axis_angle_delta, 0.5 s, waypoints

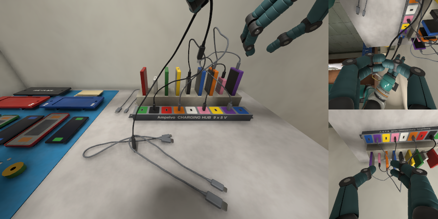R 472 -211 245, 58 -1 -82, 1 100 0, 32, tips 0 -25 146, 12 24 147, -12 24 147. L 396 -55 296, 1 -65 -76, 99 -9 9, 0, tips 0 6 130, 12 -4 131, -12 -4 131. Base. Head 0 33. Camera 197 0 260, 84 0 -54, 0 -100 0

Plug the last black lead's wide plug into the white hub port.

right position: 0.0 0.0 0.0; rotation: 0.02 -0.02 1.00 0.5; gripper: 3.2; thumb: 0.0 0.0 0.0; index: 0.0 -0.1 0.0; middle: 0.0 -0.1 0.0
left position: -1.9 -4.0 -0.5; rotation: -0.78 0.03 -0.63 0.3; thumb: 0.0 -0.7 -0.5; index: 0.0 0.6 -0.3; middle: 0.0 0.6 -0.3
base: 0.0 0.1 0.0
head: -0.1 0.0
